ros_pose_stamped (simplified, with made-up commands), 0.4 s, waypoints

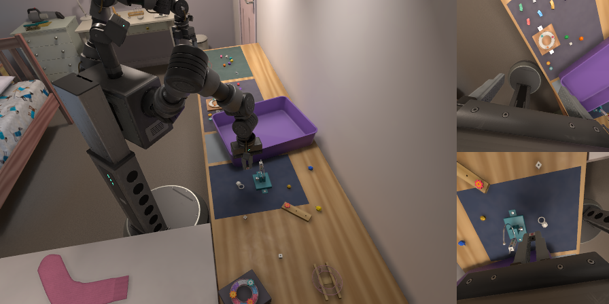R 122 -590 143, 0 0 -100, -74 68 0, 11. L 457 -16 368, 0 0 -100, 0 -100 0, 110. Base. Camera -482 -1016 926, 55 47 -69, 59 -81 -8
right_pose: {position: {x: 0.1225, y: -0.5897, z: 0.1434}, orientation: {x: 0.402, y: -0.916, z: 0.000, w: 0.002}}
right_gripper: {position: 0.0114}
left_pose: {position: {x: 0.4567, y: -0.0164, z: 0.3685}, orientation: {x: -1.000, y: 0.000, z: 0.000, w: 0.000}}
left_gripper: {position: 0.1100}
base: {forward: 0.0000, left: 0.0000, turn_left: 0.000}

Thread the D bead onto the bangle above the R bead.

right_pose: {position: {x: 0.1929, y: -0.6043, z: 0.1563}, orientation: {x: 0.380, y: -0.925, z: 0.001, w: -0.003}}
right_gripper: {position: 0.0076}
left_pose: {position: {x: 0.4563, y: -0.0168, z: 0.3682}, orientation: {x: -1.000, y: 0.000, z: 0.001, w: 0.000}}
base: {forward: -0.0010, left: 0.0000, turn_left: 0.000}
